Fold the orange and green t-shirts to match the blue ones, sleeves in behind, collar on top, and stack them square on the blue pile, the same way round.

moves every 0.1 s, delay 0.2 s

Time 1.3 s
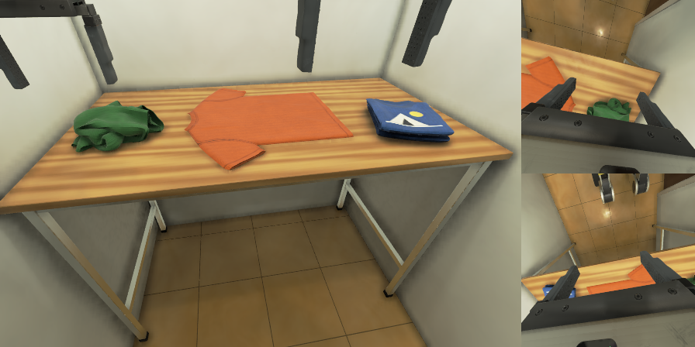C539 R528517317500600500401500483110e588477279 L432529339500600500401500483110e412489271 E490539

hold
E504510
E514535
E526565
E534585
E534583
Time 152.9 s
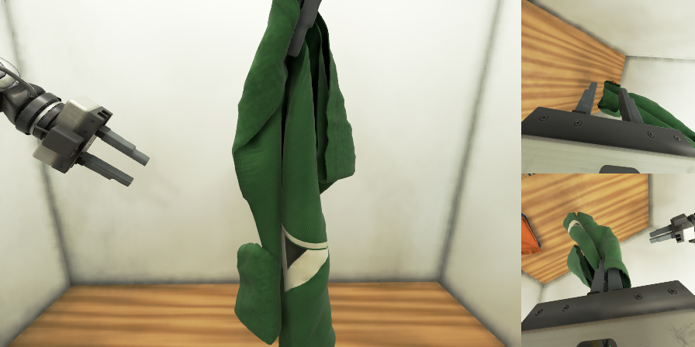C514 R509485317469591526406467504003e571485278 L449526352571564528567426498040e393522274 E497514

R500500499503488496500
R500500500503490497500
R500500500503491497500e500498497
R501500500502492497500
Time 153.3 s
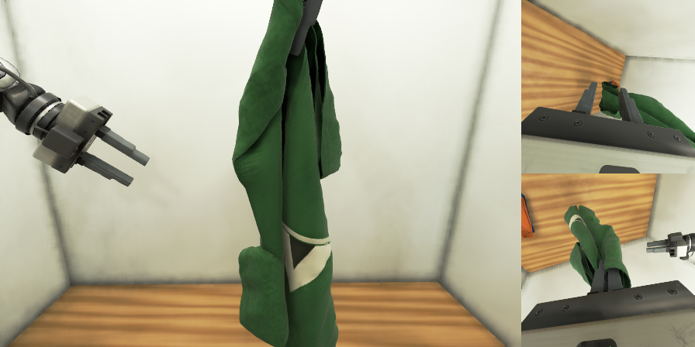C514 R509485316469592525405472485003e570486278 L449526352571564528567426498040e393522274 E497514

R500499499501495499500
hold
R500500501500500500500
hold
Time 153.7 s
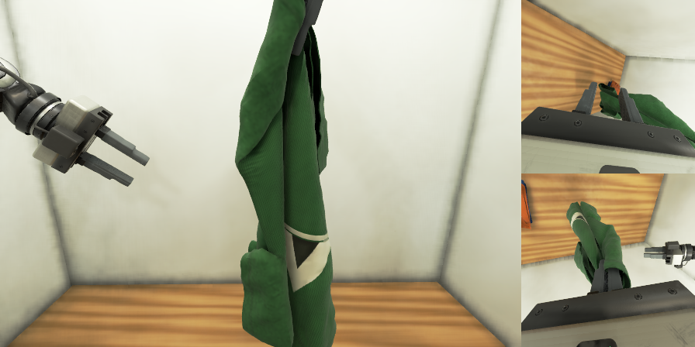C514 R509485316469592524406475477003e570485278 L449526352571564528567426498040e393522274 E497514

R500500500
hold
hold
hold
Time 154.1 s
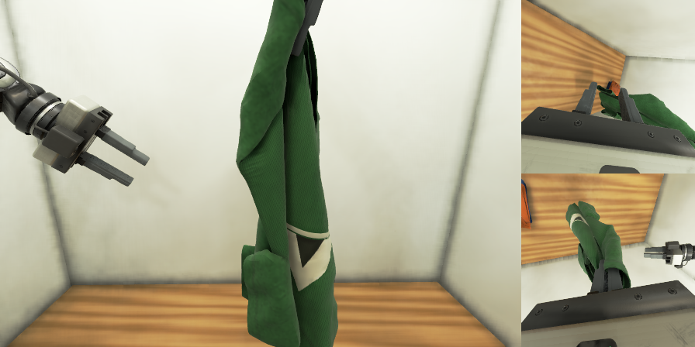C514 R509485316470592524406475478003e570485278 L449526352571564528567426498040e393522274 E497514

hold
hold
hold
hold
hold
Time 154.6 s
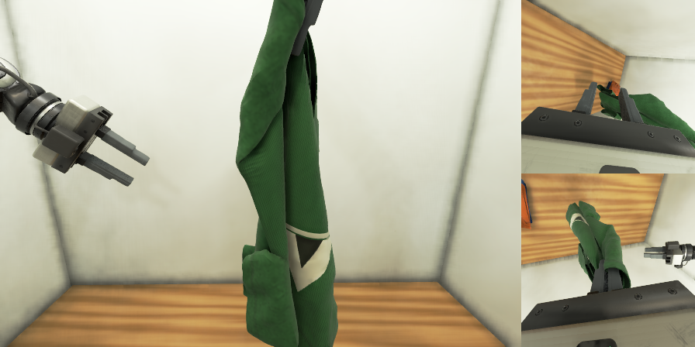C514 R509485316470592524406475478003e570485278 L449526352571564528567426498040e393522274 E497514

hold
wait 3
R502500502500503502500 L503500498502502500500
R503500505500506503500 L507500497505503500500
R504500506499507504500 L509501496506504501500
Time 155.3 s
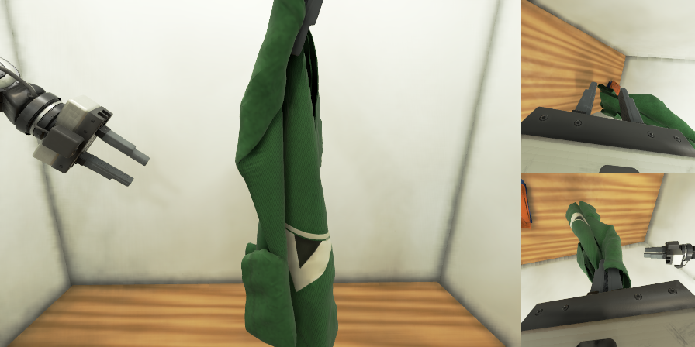C514 R509485316469592524406474478003e571485278 L450526351572564528567426498040e393523274 E497514

R504500506499508505500 L509501496507505501500
R505500507499509505500 L511501496508505501500
R506500508499510506500 L512502495508505501500
R505500509500510506500 L513502495509506501500
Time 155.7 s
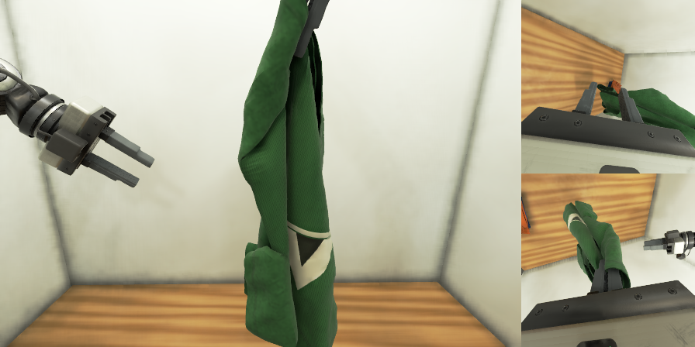C514 R511485319466590527406468489003e574486278 L453526350573562529567427486040e391524273 E497514

R506500509500511506500e511501497 L513501495510506500500
R506500510499512507500e511501497 L514501494510507501500
R507500510499512508500e511502498 L514501493510507501500
R507500510499512508500 L516502494511507501500
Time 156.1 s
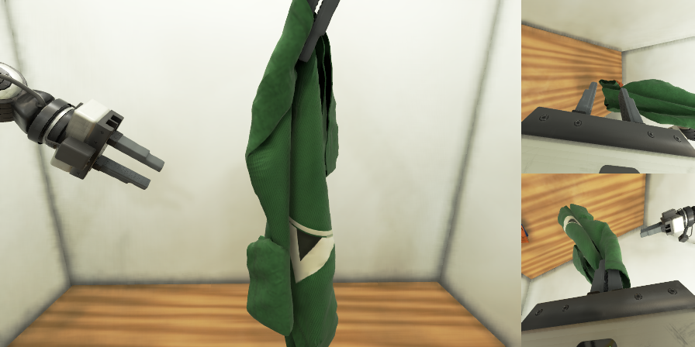C514 R513485323463587532409460505003e578487277 L459527348575559531566431470040e390526272 E497514

R507500510499513507500 L515502494511507501500
R506500510499513507500 L516501493511507501500
R507500511499513508500 L516501493512508501500
R508500512499514508500 L516502493512508501500
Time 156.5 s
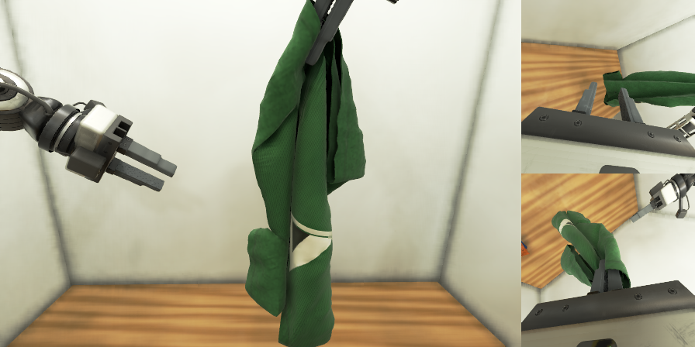C514 R516485327460583538416450522003e582488277 L466527345577555532563439453040e389528271 E497514

R508500512499514508500 L516502494512508501500
R507500511499514508500 L517501493512508501500
R507500511499514508500 L517502493511508501500
R508500511499514508500 L517502493511507501500
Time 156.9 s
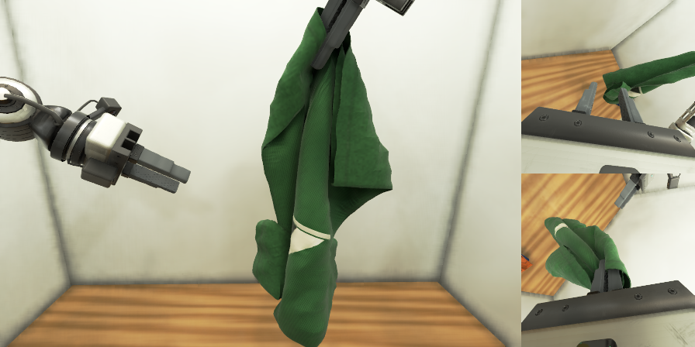C514 R519485332459579545429441539003e586490276 L473528342580550533558450435040e389530272 E497514

R507500511499513508500 L516502494512507501500
R507499511499513508500 L516502493512508501500
R507500511499513508500 L516502493511508501500
R507500510499513508500 L515501494511507501500e502502503
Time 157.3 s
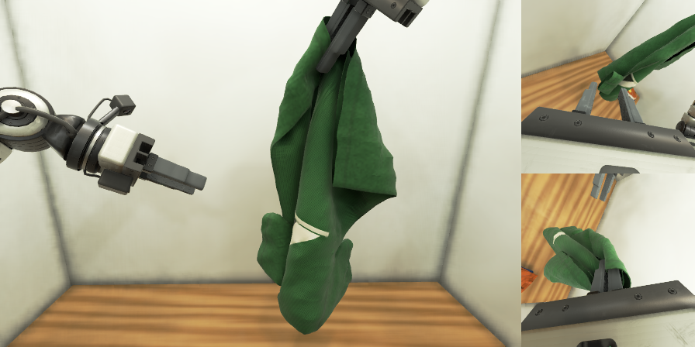C514 R522485337459575552447434553003e589491276 L480529339583546532550464422040e389533273 E497514

R507500510499512507500 L515501494510507501500e502502503
R506500509499512507500 L514501494510507501500e503502504
R505500509499511507500 L514502495510506500500
R506500509499511506500 L513502495509506500500
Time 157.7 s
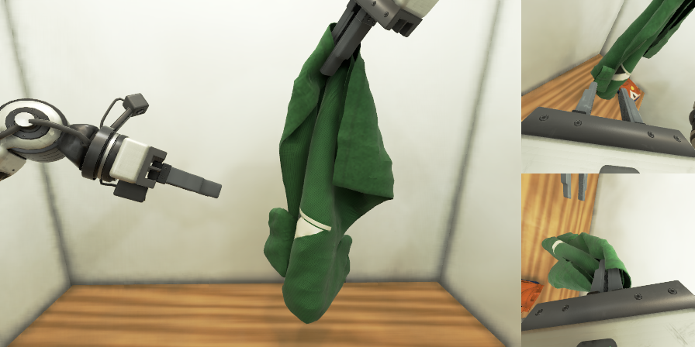C514 R525485342461571559466430562003e591492275 L487529336586542529541478412040e391534275 E497514

R506500508499510506500 L512501495508506501500
R505500507500509505500 L511501495508505501500
R505500507500509505500 L510501495508504501500
R504499506499508505500 L509501496507504501500
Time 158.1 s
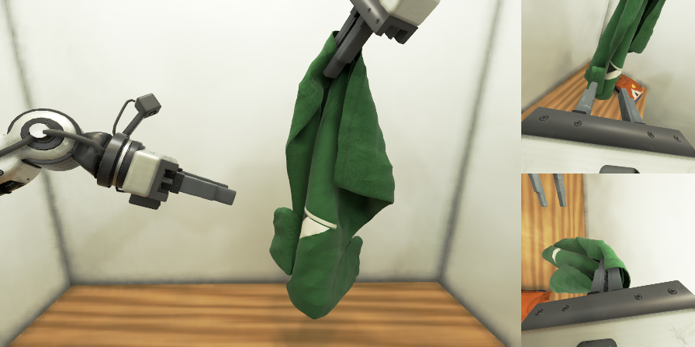C514 R528486345464569563483429568003e592492274 L492530334588539527533491406040e392535277 E497514

R503499505499506504500 L508501497505504500500
R502500503
Re500497497 L501500499501501500500
R500500500500501500500
